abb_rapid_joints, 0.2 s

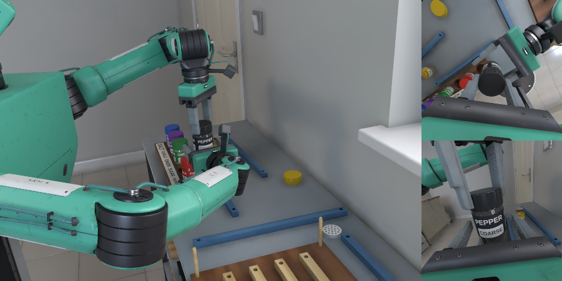R joints 86 10 -104 86 12 44 -112, 466 225 200, -49 87 -1, 87 49 0, 84. L joints 107 51 -88 120 106 -98 -129, 473 213 263, 1 1 -100, -33 -94 -1, 52. Torso joints 537. Base. Camera 698 -781 639, -19 91 -38, 98 17 -9
T_ROB_R: MoveAbsJ [85.5,10.2,-104.0,86.4,11.8,44.0,-111.5], vmax, fine, tool0;
T_ROB_R: g_MoveTo 84.2;
T_ROB_L: MoveAbsJ [107.4,51.1,-88.1,120.1,106.3,-97.8,-129.0], vmax, fine, tool0;
T_ROB_L: g_MoveTo 52.4;
Set_torso [537.5];
Set_base [0.0,0.0,0.0];

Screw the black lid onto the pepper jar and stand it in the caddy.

T_ROB_R: MoveAbsJ [85.6,11.2,-104.1,86.4,11.4,45.3,-111.3], vmax, fine, tool0;
T_ROB_L: MoveAbsJ [107.5,51.0,-88.1,120.0,106.4,-97.8,-128.8], vmax, fine, tool0;
T_ROB_L: g_MoveTo 42.4;
